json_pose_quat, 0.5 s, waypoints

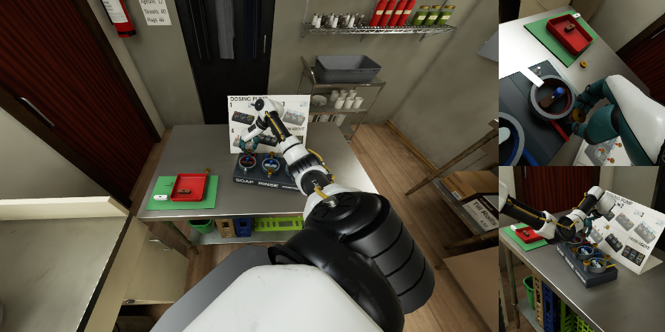R 498 -430 105, -1 0 -100, 48 88 0, 18, tips 13 30 124, 24 63 125, 6 62 126, -10 43 56, -22 42 51. Base. Head -40 50. Camera 52 -56 682, 49 -41 -77, -64 -77 0
{"arm": {"position": [0.498, -0.430, 0.105], "rotation": [0.004, -0.249, -0.969, -0.001], "gripper": 0.018, "thumb": [0.013, 0.030, 0.124], "index": [0.024, 0.063, 0.125], "middle": [0.006, 0.062, 0.126], "ring": [-0.010, 0.043, 0.056], "little": [-0.022, 0.042, 0.051]}, "base": [0.000, 0.000, 0.000], "head": [-0.698, 0.872]}

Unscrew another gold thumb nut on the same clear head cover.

{"arm": {"position": [0.496, -0.430, 0.105], "rotation": [0.003, -0.623, -0.783, 0.004], "gripper": 0.035, "thumb": [0.014, 0.022, 0.124], "index": [0.024, 0.070, 0.125], "middle": [0.006, 0.073, 0.125], "ring": [-0.010, 0.041, 0.062], "little": [-0.021, 0.039, 0.054]}}
